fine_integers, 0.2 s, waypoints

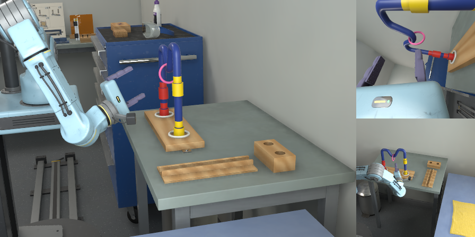R 337 -420 140, 89 32 32, 36 -5 -93, 72. Base. Camera 141 -1644 461, 23 92 -30, 97 -25 -3
33701,-42037,13985,-11513,6749,-11947,7200,0,0,0

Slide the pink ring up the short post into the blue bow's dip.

done
